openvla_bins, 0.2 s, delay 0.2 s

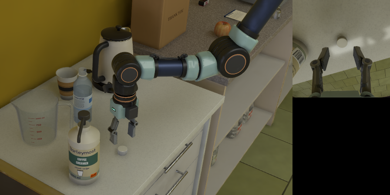R -71 115 1378, -7 83 55, 79 -29 54, 54. Base. Camera 925, 7 -83 -55

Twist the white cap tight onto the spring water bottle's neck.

128 136 133 128 128 128 143 128 128 128
